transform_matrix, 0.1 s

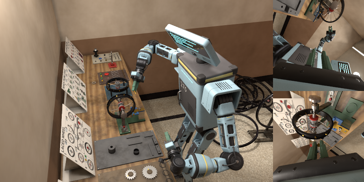R 415 -174 260, 43 59 -68, -67 -30 -68, 11. L 315 248 191, -11 -99 4, 42 0 91, 21. Base. Camera 711 1093 1166, -20 -79 -58, -97 25 -1
right matrix: 0.608 -0.666 0.433 0.415 -0.748 -0.297 0.593 -0.174 -0.266 -0.684 -0.679 0.260; gripper: 0.011
left matrix: 0.902 0.418 -0.107 0.315 -0.116 -0.004 -0.993 0.248 -0.415 0.909 0.045 0.191; gripper: 0.021
base: 0.000 0.000 0.000

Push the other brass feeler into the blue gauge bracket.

right matrix: 0.464 -0.798 0.383 0.425 -0.744 -0.117 0.658 -0.215 -0.480 -0.591 -0.648 0.242; gripper: 0.000
left matrix: 0.902 0.417 -0.108 0.316 -0.117 -0.004 -0.993 0.248 -0.415 0.909 0.045 0.192
